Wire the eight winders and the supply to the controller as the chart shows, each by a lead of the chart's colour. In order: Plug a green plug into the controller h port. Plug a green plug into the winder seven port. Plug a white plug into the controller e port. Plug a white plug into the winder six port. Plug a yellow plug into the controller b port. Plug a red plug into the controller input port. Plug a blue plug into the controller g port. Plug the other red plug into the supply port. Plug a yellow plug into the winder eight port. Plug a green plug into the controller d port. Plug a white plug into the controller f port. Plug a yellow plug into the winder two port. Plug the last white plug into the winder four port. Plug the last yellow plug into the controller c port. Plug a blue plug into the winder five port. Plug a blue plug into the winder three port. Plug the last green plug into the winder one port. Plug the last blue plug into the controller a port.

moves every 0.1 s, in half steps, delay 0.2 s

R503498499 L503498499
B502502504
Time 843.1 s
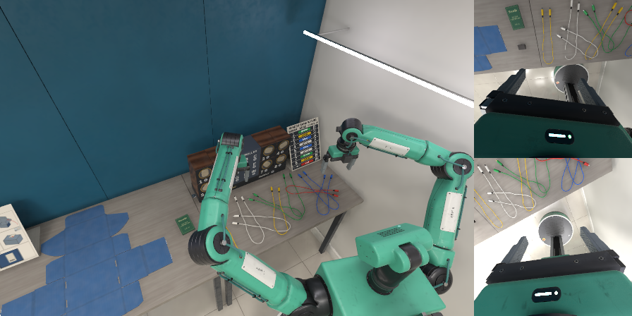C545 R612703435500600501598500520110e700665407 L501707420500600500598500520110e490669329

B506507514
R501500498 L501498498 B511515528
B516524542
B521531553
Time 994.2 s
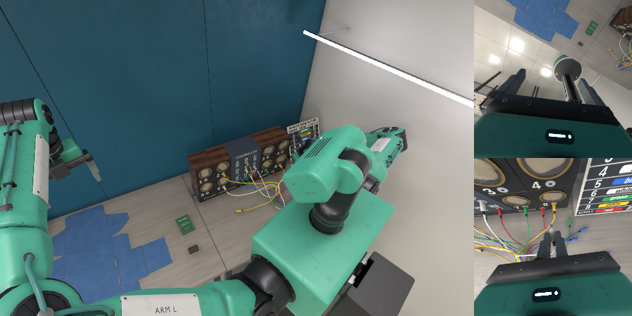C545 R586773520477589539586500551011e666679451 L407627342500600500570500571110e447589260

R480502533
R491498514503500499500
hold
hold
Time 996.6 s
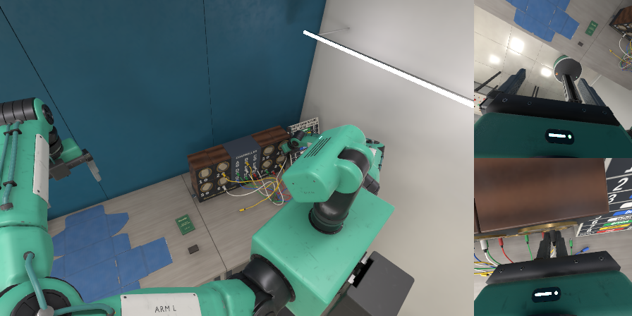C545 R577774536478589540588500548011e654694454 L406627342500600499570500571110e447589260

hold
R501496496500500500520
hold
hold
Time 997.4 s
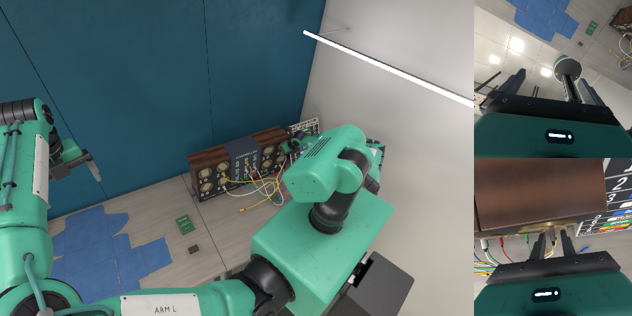C545 R577774536478589540588500548031e655694454 L407627342500600500570500571110e447589260

R501438456502494501500
R489434437501488503500
R464452422499482502500
R442476418500478500500
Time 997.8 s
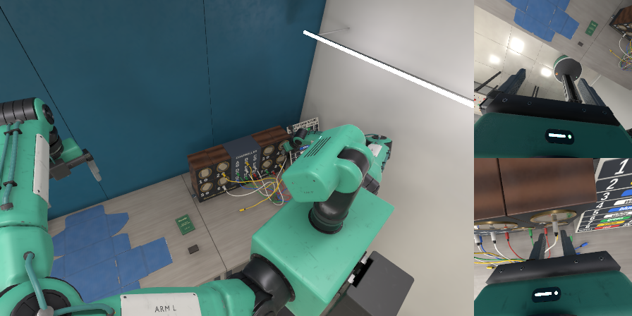C545 R577763528476588540586500551031e661684453 L407627342500600499570500571110e447589260

R429494418502474501500
R426500421501472503500
R425502418501470503500
R425500418501468503500
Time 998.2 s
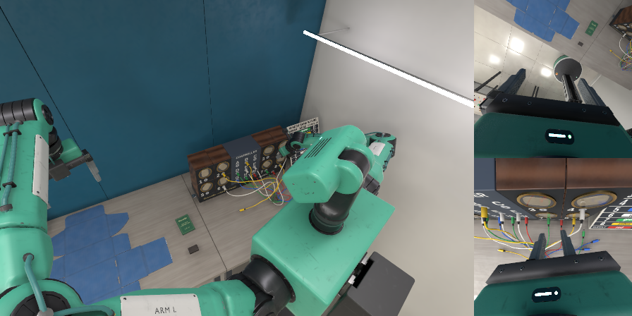C545 R563761512469588536576500566031e661685453 L406628342500600499570500571110e447589260

R427500419501466503500
R427502419501466503500
R427502419501466503500
R427500419501466503500
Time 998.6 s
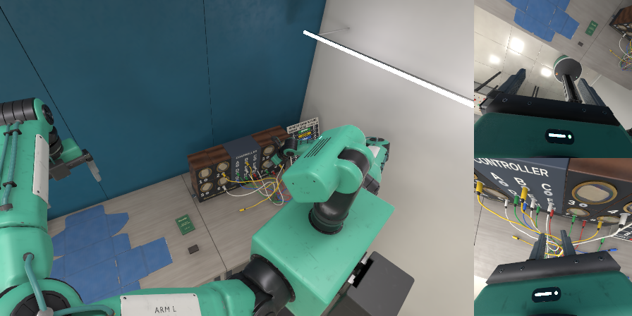C545 R547761495460587529558500581031e657693453 L407627342500600500570500571110e447589260

R427500419501466503500
R427502419501468503500
R427502419499470504500
R429504420499470504500
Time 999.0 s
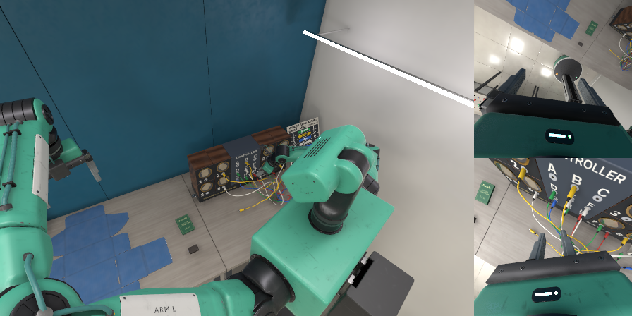C545 R531762479453586519537499593031e649702453 L406627342500600500570500571110e447589260

R433518425499472502500e444544501
R439536432501476503500
R457554453501480503500
R477566470499484502500
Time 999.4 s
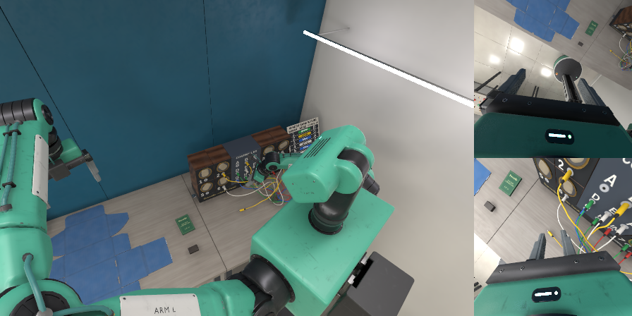C545 R517766465449585510518500598031e638711453 L406627342500600500570500571110e447589260

R494556487500490500500
R502538494
R503518499500498500500
hold
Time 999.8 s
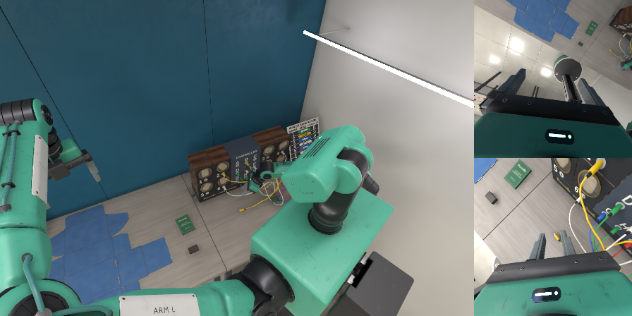C545 R513778461448585505510500599031e635717451 L406627342500600500570500571110e447589260

hold
hold
R500502500499502496500
R498514499500504494500
R498542499500504494500
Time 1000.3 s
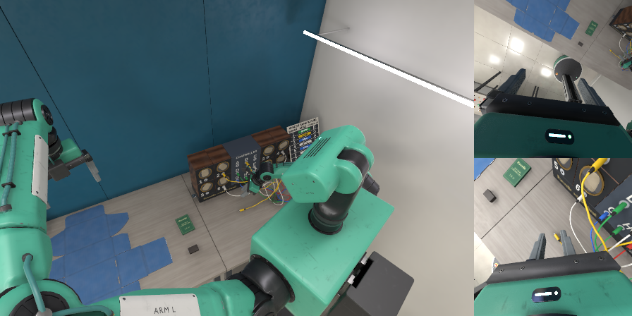C545 R513778461448585505510500600031e634717451 L406628342500600500570500571110e447589260

R501572498
R501584498
R503584499
R502578501
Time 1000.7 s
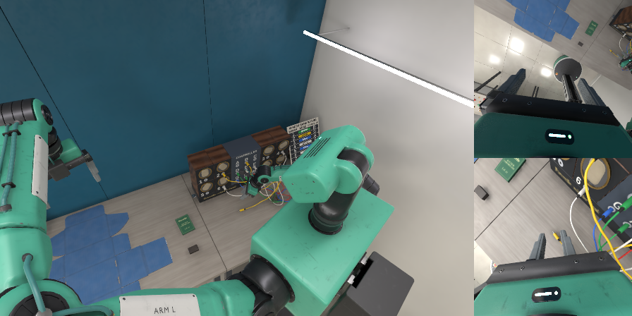C545 R513789461452587506512500599031e630723448 L406628342500600500570500571110e447589260

R503574499
R503566499
R501562498
R502554501
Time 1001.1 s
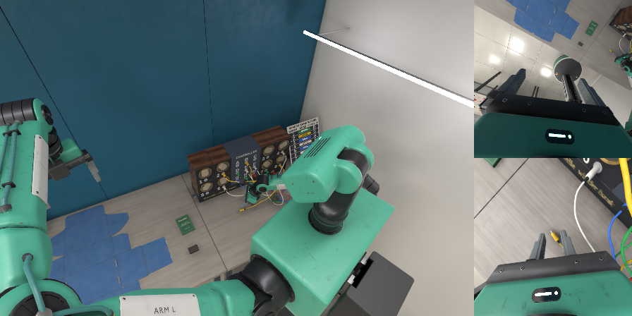C545 R513806461451587506512500599031e627728444 L406627342500600500570500571110e447589260

R503544499
R503530499
R501518498
R503506499
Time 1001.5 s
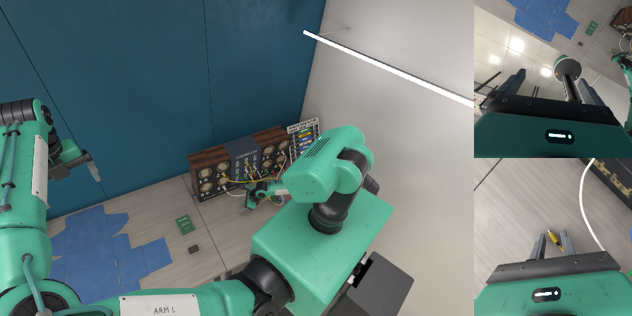C545 R513816461452587506512500599031e624732442 L406627342500600500570500571110e447589260

hold
hold
hold
R503500499500500500469
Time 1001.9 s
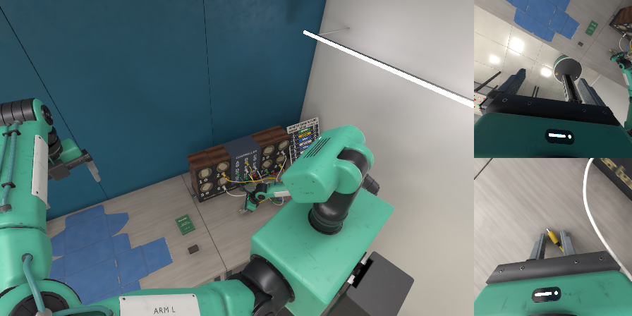C545 R513818461451587506512500599031e623732441 L406627342500600500570500571110e447589260

R504502499
hold
R504502499
hold
hold
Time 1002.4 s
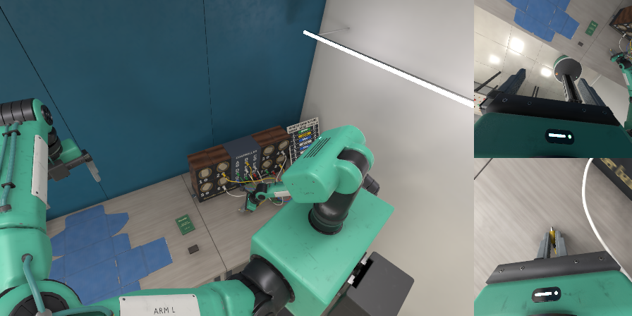C545 R513818461451587506512500599011e624732441 L406627342500600500570500571110e447589260

hold
hold
R504478499
R504452499500502500500
R504420499500510500500
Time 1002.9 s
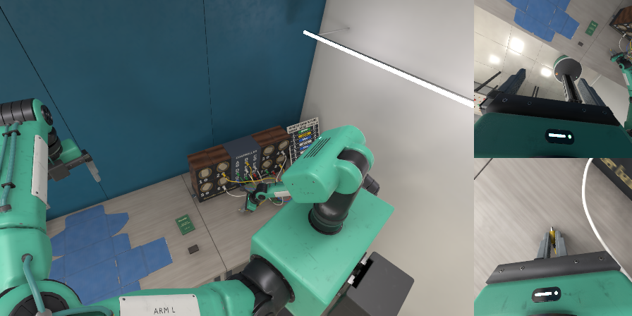C545 R513818461451587506512500599011e624731442 L406628342500600500570500571110e447589260

R509404499500518500500
R517394500500526500500
R523396500499530502500
R528400499499532502500e536476506
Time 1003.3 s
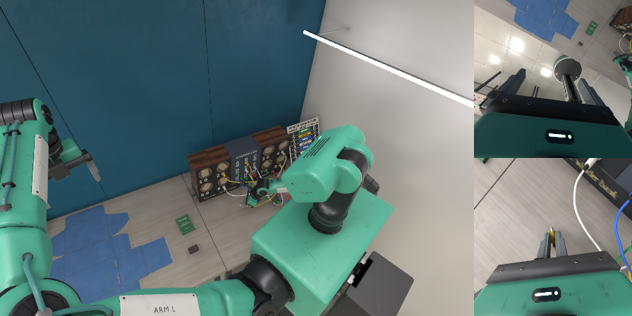C545 R515801461452587510521500598011e631727443 L406627342500600500570500571110e447589260

R535404502500532500500
R543412511502534501500
R551424522500534500500
R559438536500536500500
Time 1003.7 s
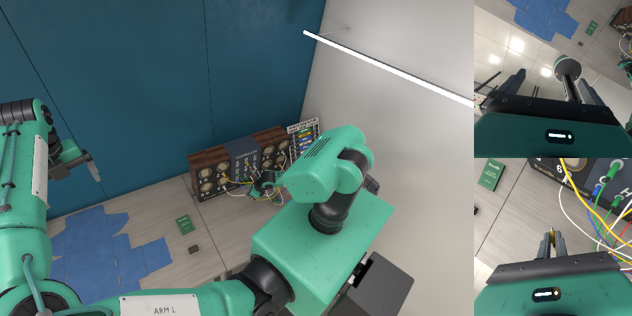C545 R521781461455587521542500591011e640722444 L406627342500600500570500571110e447589260

R564450546500536500500
R568464554500534500500
R569472563500534500500
R562478575503534499500
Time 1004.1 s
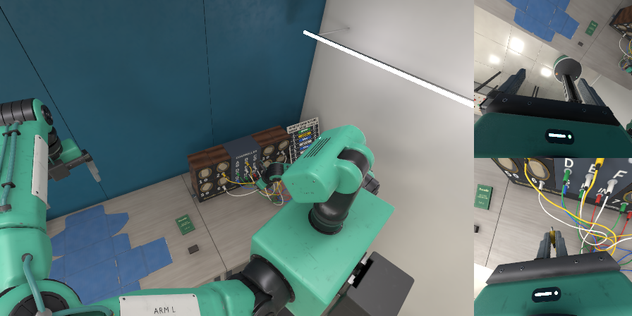C545 R533769469461587532564500577011e649714445 L406627342500600500570500571110e447589260

R550484586503534499500
R520496594502532501500
R486506595500528500500
R465510587500522500500
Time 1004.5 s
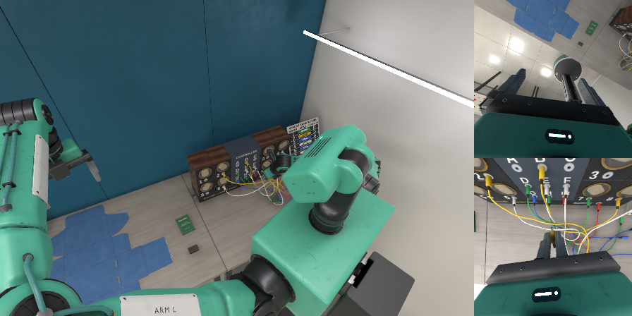C545 R545765485470587540580500559011e652710446 L407627342500600500570500571110e447589260

R461510575502514501500
R469508553502508501500
R480502533e464508513
R491498514
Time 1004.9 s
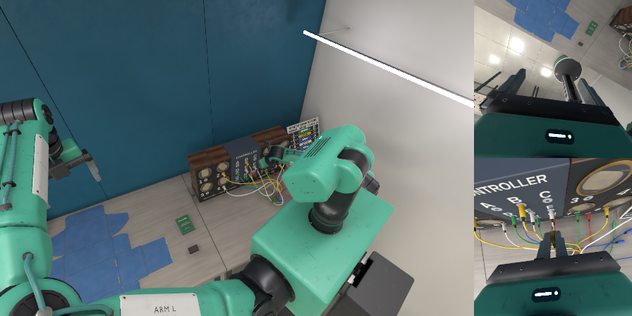C545 R539768503476587544588500547011e640717448 L406628342500600499570500571110e447589260

hold
hold
hold
R492498510
